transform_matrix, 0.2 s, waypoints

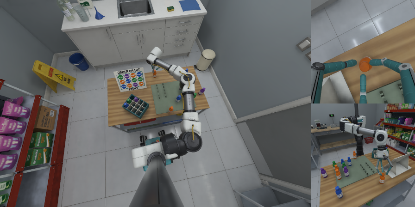R 814 -191 926, 24 0 -97, -84 -51 -21, 35, tips 0 -24 199, 21 12 199, -21 12 199. Base. Camera 64 -20 1854, 36 -9 -93, -24 -97 0
matrix: 0.491 -0.837 0.242 0.814 -0.863 -0.506 0.002 -0.191 0.121 -0.210 -0.970 0.926; gripper: 0.035; thumb: 0.000 -0.024 0.199; index: 0.021 0.012 0.199; middle: -0.021 0.012 0.199
base: 0.000 0.000 0.000

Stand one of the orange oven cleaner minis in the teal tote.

matrix: 0.491 -0.837 0.243 0.814 -0.863 -0.506 0.002 -0.190 0.121 -0.210 -0.970 0.907; gripper: 0.029; thumb: 0.000 -0.020 0.199; index: 0.017 0.010 0.199; middle: -0.018 0.010 0.199
